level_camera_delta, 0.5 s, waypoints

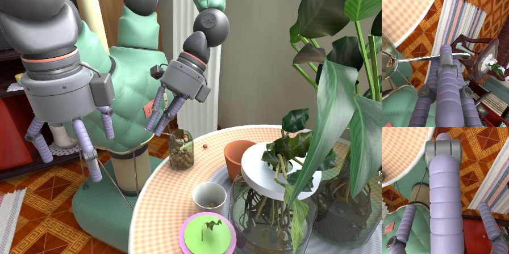R -174 259 308, 0 100 0, -43 0 -90, 102. L -86 307 461, -52 74 -43, -21 -59 -78, 14. Camera 451, -2 55 83, 100 3 0

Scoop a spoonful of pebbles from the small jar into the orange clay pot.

R501500500500500500501 L520488512471484530486
